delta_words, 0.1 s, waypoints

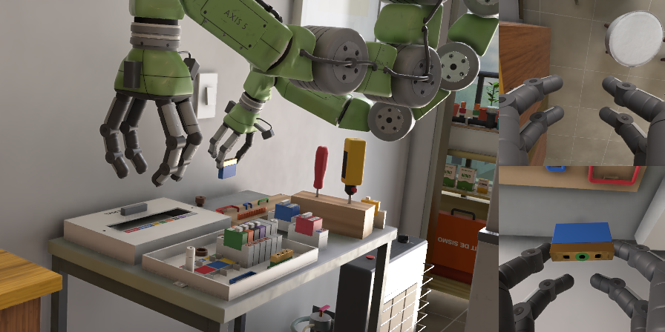R -38 332 1642, -36 90 23, -53 1 -85, 55, tips 18 -35 147, 18 36 147, -18 16 143, -18 -17 143. L -110 188 823, 0 100 0, 87 0 -50, 39, tips 18 28 146, 18 -27 146, -18 -27 146, -18 28 147. Base. Camera 1313, 2 21 98, 100 -8 0

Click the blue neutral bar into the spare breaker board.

R right 21 up 4 near 75 ccw 2 tipright 1 close 15t500512498i500483497m500504500r500497500 L right 0 close 1t500500500i500500500m500500500r500500500 B500500500
